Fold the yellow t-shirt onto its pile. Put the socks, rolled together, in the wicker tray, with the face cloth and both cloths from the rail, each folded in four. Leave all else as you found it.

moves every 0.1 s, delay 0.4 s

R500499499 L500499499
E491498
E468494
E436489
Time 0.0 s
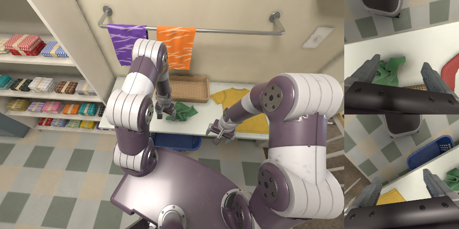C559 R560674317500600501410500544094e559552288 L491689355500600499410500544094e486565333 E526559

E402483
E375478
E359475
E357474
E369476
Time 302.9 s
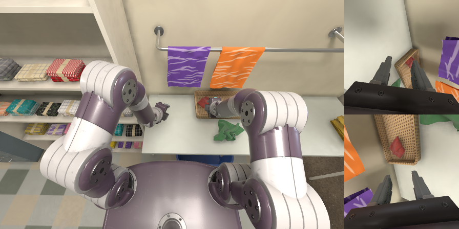C557 R553658365503579562499562421046e550558286 L492660359525572565542432559045e469553300 E500557

R490483497494499501500 L505481501489492497500
R489483497494499501500 L505481501489491497500
R490482497494499501500 L505481501490491498500
R491482497494500502500 L506481501490491497500
R491482497494500501500 L506481501490490497500
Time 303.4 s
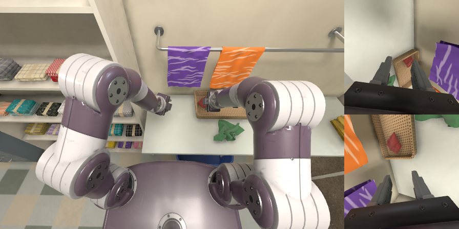C557 R549649363500585553499553415046e549550285 L495651360522581554530442576045e468545294 E500557

R491484497494499501500 L505482501491490498500
R494490498 L503488500494493499500
R498496498
hold
hold
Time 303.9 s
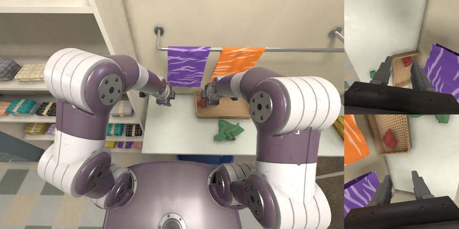C557 R544640362498590544499544410046e547545282 L498641361518589541513457589045e467541291 E500557

hold
hold
hold
R500500500
hold
R499500499
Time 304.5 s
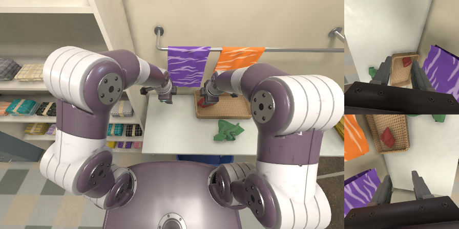C557 R542638362497591541499541409046e547544282 L498638361517591537507462592045e467541291 E500557

hold
hold
R500498499 L499498499
R500494499e500495500 L499494499e500495500
R500488499e500488500 L500488499e500488500
R500482499e500482501 L500482499e500482501
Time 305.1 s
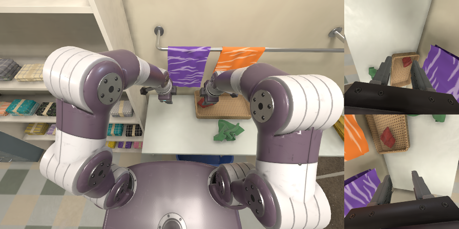C557 R542638362497591541500541409046e547545282 L498638361517591537507461592045e467541291 E500557

R500477498e500479500 L500477499e500479500
R499472498e500477498 L499473499e499477498
R499473499e500477498 L499473498e499477498
R500475499e500478500 L500475498e499477499
R500477499e500478500 L500477499e500478500
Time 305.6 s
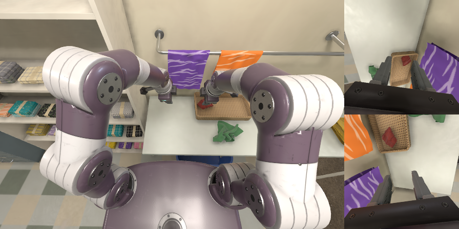C557 R542638362497591541499541409046e547546282 L498638362517591537507461592045e467542291 E500557

R500478499e500478500 L500478499e500479500
R499480499e500479501 L500479499e500479501
R499477499e500479500 L500477499e500478500
R500478499e500479500 L499478499e500479501
R500478498e500479500 L499479499e500479500
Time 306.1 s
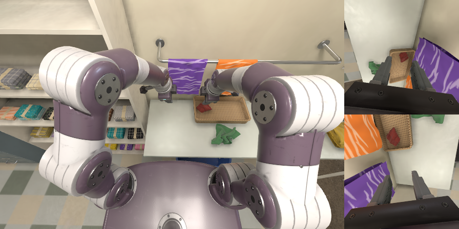C557 R542636362497591541499541409046e547545281 L498636362517591537507461592045e467541290 E500557

R500479498e500479501 L499479499e500479500
R499477499e500478500 L500477499e500479500
R499479499e500479501 L500478498e500479500
R499478499e500479500 L500479498e500479500
R500479498e500480500 L499479499e500479501
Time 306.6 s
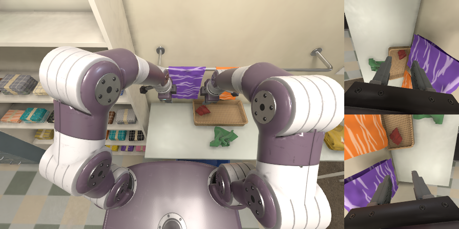C557 R542636362497591541499541409046e547545281 L498636362517591537507461592045e467541290 E500557

R500478498e500479500 L499479499e500479501
R500481499e500480502 L500481499e501480502
R499486499e500483504 L500486499e501483503
R500493499 L500493498e501490502
L499497498
